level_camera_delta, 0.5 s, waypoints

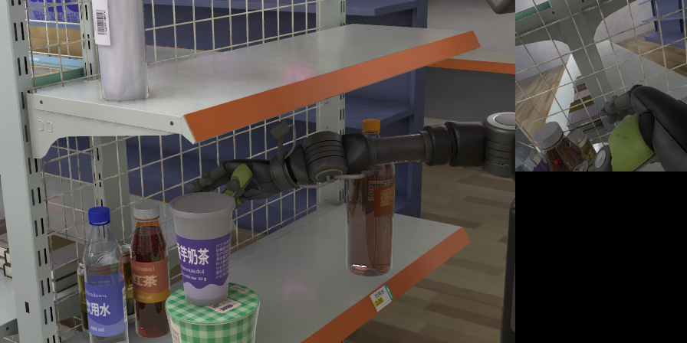R -98 447 1340, -80 47 -37, -42 1 91, 69, tips 17 7 113, 26 91 112, 7 93 115, -12 47 63, -26 44 58. Camera 1233, -1 29 96, 100 2 0

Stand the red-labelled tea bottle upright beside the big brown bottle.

R419510468504493494501t500501500i500499501m500499500r500500500l500499500
